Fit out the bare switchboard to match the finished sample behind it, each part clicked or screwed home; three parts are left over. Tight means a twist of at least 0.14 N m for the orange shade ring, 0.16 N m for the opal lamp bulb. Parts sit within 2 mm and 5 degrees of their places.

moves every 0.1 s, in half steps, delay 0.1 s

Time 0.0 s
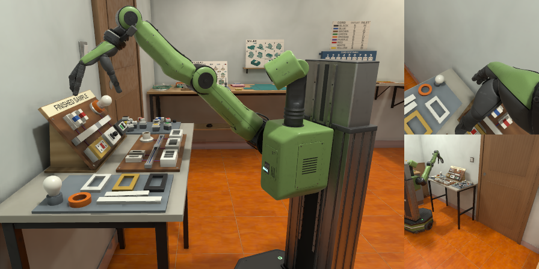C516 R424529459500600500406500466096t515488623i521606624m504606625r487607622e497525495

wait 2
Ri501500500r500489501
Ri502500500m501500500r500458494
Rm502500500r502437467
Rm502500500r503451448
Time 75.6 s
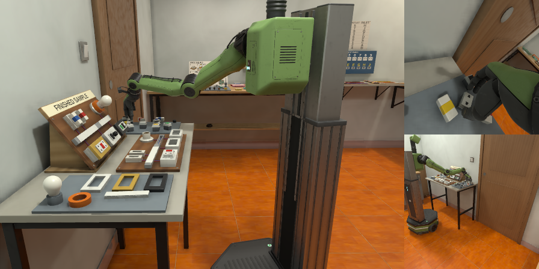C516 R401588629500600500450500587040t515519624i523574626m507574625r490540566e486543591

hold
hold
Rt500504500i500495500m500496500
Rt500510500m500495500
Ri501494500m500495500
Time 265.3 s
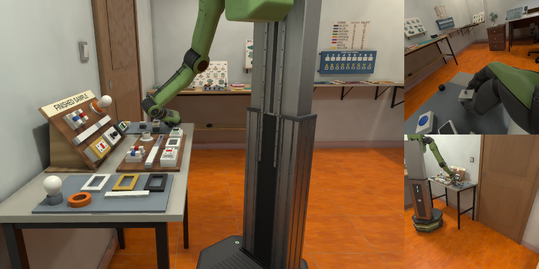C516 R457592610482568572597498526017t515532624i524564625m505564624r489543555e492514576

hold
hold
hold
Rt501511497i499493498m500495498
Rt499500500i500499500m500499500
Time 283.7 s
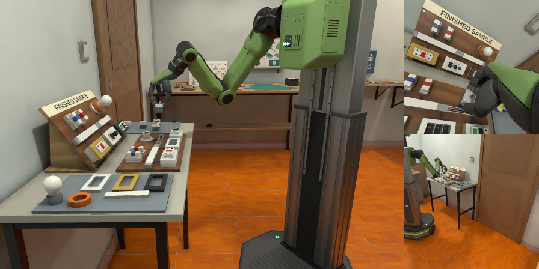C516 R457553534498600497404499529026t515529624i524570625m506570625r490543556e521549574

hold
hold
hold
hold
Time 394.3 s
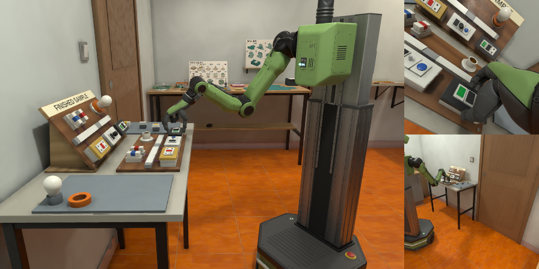C516 R468588564500600500400500500051t515513624i524579625m506579625r490543556e549569602

R502496499t502525495i499488498m500487497
R502498499t500501500i499500500m500499500
Rt500499500i500501500m500501500
R502492499t500498500i500503500m500503500
R502466499501500502500t500497500i500503500m500503500
R499440503501502502500t500492499i500507500m500507500r500499502
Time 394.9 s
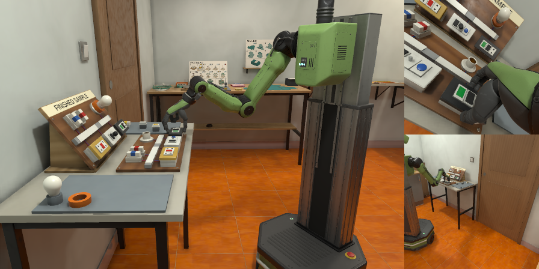C516 R468588564500600500400500500057t515510624i523582625m506582626r490543556e549569602

R494432519503510501500t500495500i500505500m500505500r500499505
R488436542503520498500t500499500i500501500m500501500r500498506
R478462573503532498500t500503501r500499506
R471486600503542498500t500503500r500499505
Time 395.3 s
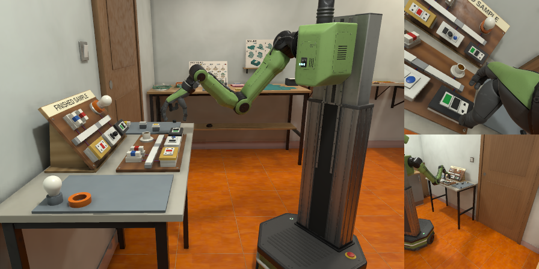C516 R467574569500600502400500508068t515504624i523587625m506587626r490541561e543565603

R473498613503550498500
R475500616504552499500
R481500617504552499500
R485500617503554501500
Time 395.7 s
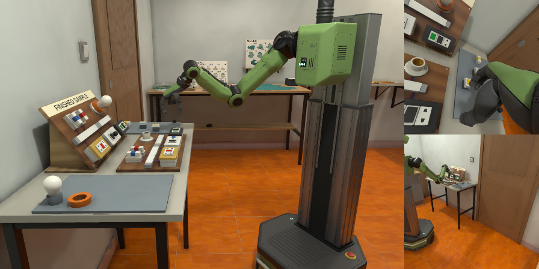C516 R461572592502600504409500542063t515507624i523586625m506586626r490540565e538558615

R489500614504556502500
R493500614504556502500
R496498607502556503500
R500498599502554503500
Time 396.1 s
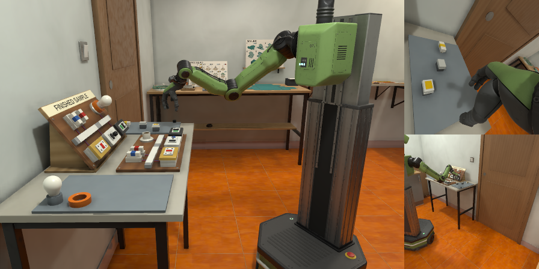C516 R458573616503600505434499575063t515507624i523586625m506586626r490540566e535552626

R503500590501552504500
R505500581501552504500
R507498563501542504500
R506498544501530502500
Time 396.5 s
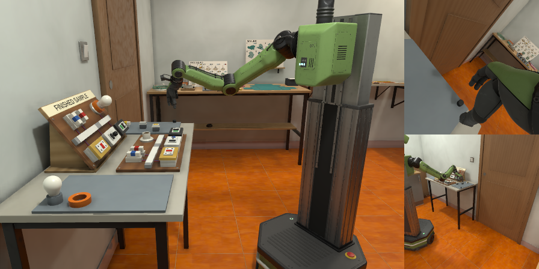C516 R458573636502600504470497595063t515507624i523586625m506586626r490540566e533546632

R505500525500516500500
hold
R502500499
hold
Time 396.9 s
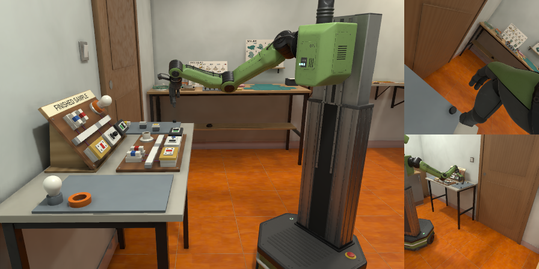C516 R458572642502600503484497599063t515507624i523586625m506586626r490540566e532543633

Rt500505500i500496500m500496500
R500500500499504503500t500512500i500488500m500488500
R498500501498508504500t500512500i500488500m500488500
Rt500511500i500488500m500489500
Rt500503500i500495500
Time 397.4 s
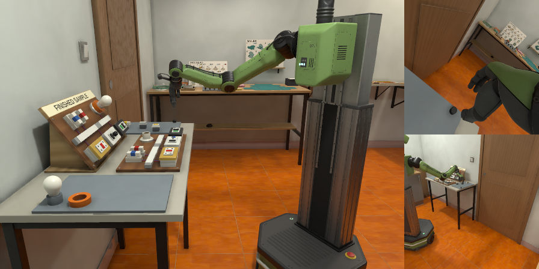C516 R458572642500600503487497599044t515517624i523576626m506576626r490540566e532543633

Rt500502500i500497500
Rt500503500
R502504499500502500500i500497500m500497499
R502524499498506501500i500499500m500499500
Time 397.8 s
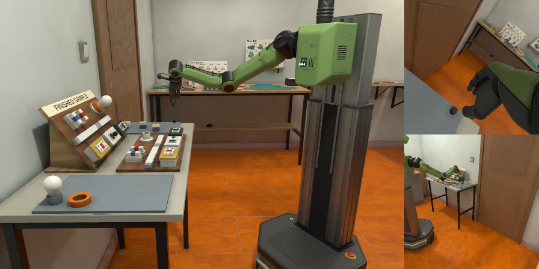C516 R458572642500600502487498599033t515522624i523570626m506570626r490540566e532543633

R502548499497510499500
R502564499497508499500m500501500
R503568501
R502562499498498501500
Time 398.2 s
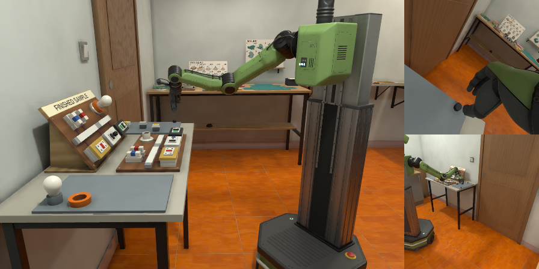C516 R458581642500600501493499600030t515524624i523569626m506569626r490540566e533546631

R502552499498494501500
R502538499500494500500
R500526500500494500500
R499512498
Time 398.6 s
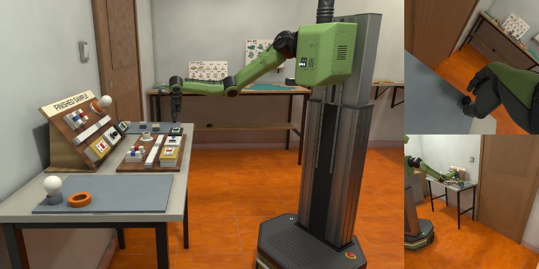C516 R459593642500600500490500600030t515524624i523569626m506569625r490540566e535549630

hold
hold
hold
Rt500505500i500495500m500495500
hold
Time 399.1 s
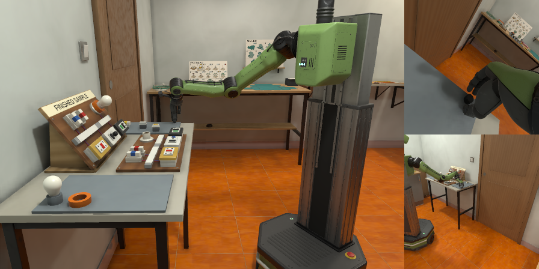C516 R459595642500600500488500599029t515524624i523569626m506569625r490540566e535550629

Rt500505500i500494500m500495500
Rt500504500i500494500m500495500
Rt500504500i500494500m500495500
Rt500504500i500494500m500495500
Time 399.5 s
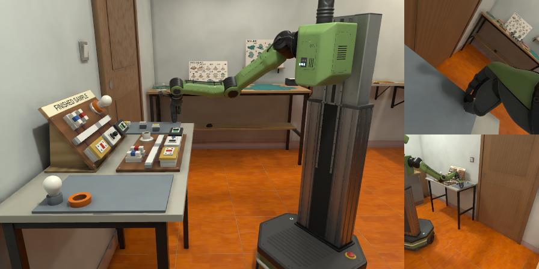C516 R459595642500600500488500599016t515531624i523561626m506562625r490540566e535550629

Rt500499500i500499500m500495500
Rt500502499i500497499m500499499
Rt501511497i499494498m500497498r500500499
Rt502519494i499491497m500494497r500500497
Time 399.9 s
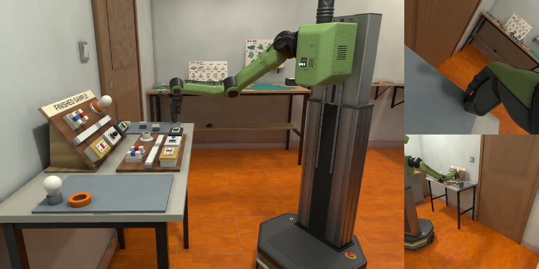C516 R459595642500600500488500599014t515530624i524558626m506559625r490540566e535550630

R499486498t502517495
R497458499503498501500r500500497
R497434502m499493497r500500497
R498422504503500501500
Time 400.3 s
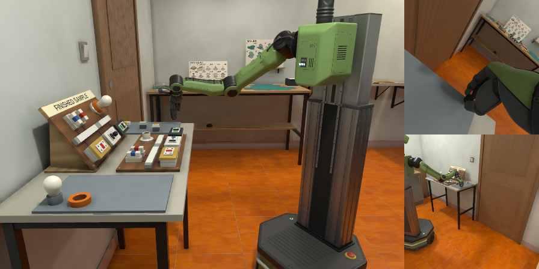C516 R458589642500600501488499599011t515533624i525558626m507559625r490540562e535549630

R498424501r500500497
R501434497
R501454497499500498500i497491496m500492496r500501497
R502478499t503515495
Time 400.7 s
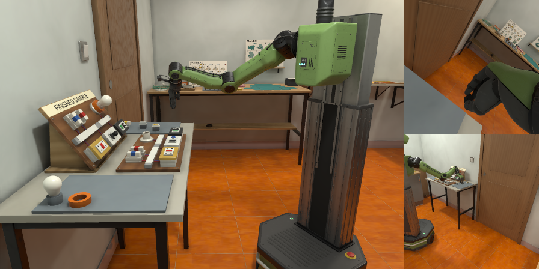C516 R458574642500600502488498599010t515533624i525558626m506559625r490540558e532544632

Ri498491497m500493497
Rt503516495r500501499
hold
hold
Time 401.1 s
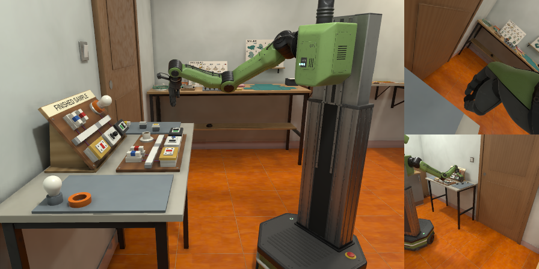C516 R458572642500600502488498599010t515533624i525558626m506559625r490542556e531543632

Rr499501499
R500494500e500494500
R500482500e500482500
R500468500e500468500
R502458499e500460500
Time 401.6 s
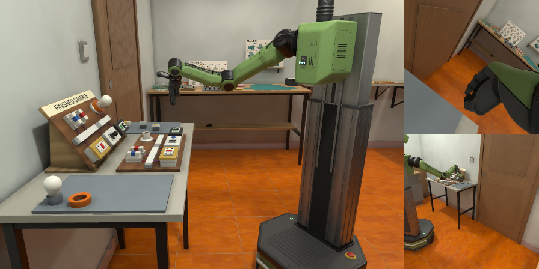C516 R458570642500600502488498599010t515533624i525558626m506559625r489543555e531541632

R502450499e498456501
R500450500e498456501
R500456500e500458500
R500458500e500458500
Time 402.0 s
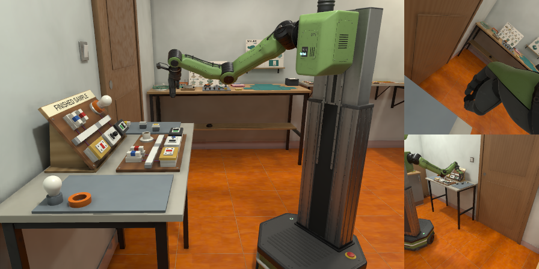C516 R458559642500600502488498599010t515533624i525558626m506559625r489543555e531532632

R500458500e500458500
R502460499e500460500
R502460499e500460500
R500460500e500460500
